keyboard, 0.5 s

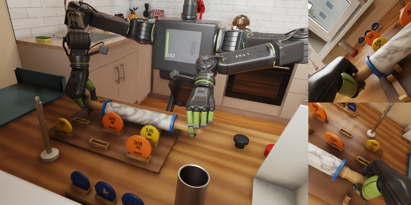R -201 341 647, 30 91 28, -35 38 -86, 2, tips 19 36 122, 16 60 123, 6 46 61, -10 42 56, -22 41 51. L 128 346 507, 1 95 -32, 35 30 89, 0, tips 16 -36 123, 17 -54 123, 6 -46 63, -10 -42 56, -22 -42 51. Camera 378, 2 44 90, 100 -4 0

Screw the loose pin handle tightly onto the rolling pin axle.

R> r1 w1 i14 l6 x2 index 0 1 0 ring 0 1 0 L> r2 s2 k17 j7
